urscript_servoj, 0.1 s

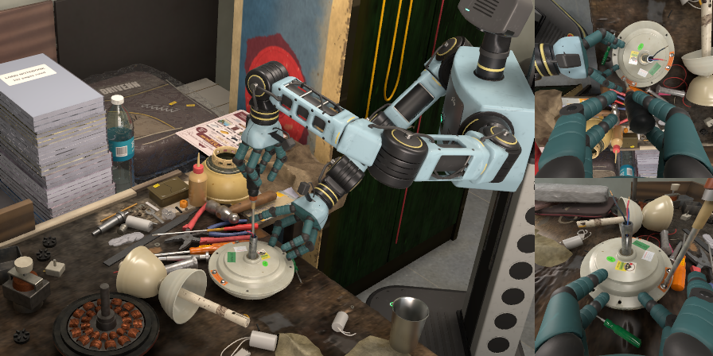R joints 42 -14 -68 75 3 -50 126, 492 276 73, 61 62 -49, 71 -70 0, 98, tips 19 -28 131, 19 86 120, -19 28 131, -19 -29 131. L joints 107 40 -93 75 100 -101 -102, 548 241 228, 0 1 -100, 73 68 1, 19, tips 19 19 130, 19 -17 131, -19 -17 131, -19 20 129. Torso joints 494. Camera 524 1727 1172, 0 -84 -54, -100 -5 7
servoj([0.7333, -0.2474, -1.1844, 1.3143, 0.0511, -0.8747, 2.1952]) # right
rq_move(32) # right
set_thumb([0.019, -0.028, 0.131]) # right
set_index([0.019, 0.086, 0.120]) # right
set_middle([-0.019, 0.028, 0.131]) # right
set_ring([-0.019, -0.029, 0.131]) # right
servoj([1.8615, 0.6981, -1.6188, 1.3103, 1.7435, -1.7615, -1.7737]) # left
rq_move(211) # left
set_thumb([0.019, 0.019, 0.130]) # left
set_index([0.019, -0.017, 0.131]) # left
set_middle([-0.019, -0.017, 0.131]) # left
set_ring([-0.019, 0.020, 0.129]) # left
set_torso([0.494])

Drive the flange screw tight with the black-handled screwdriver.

servoj([0.7325, -0.2506, -1.1871, 1.2972, 0.0528, -0.8696, 2.1946]) # right
set_middle([-0.019, 0.027, 0.131]) # right
set_ring([-0.019, -0.031, 0.132]) # right
servoj([1.8564, 0.6977, -1.6157, 1.3076, 1.7412, -1.7582, -2.1596]) # left
rq_move(221) # left
set_thumb([0.018, 0.014, 0.129]) # left
set_ring([-0.019, 0.029, 0.131]) # left
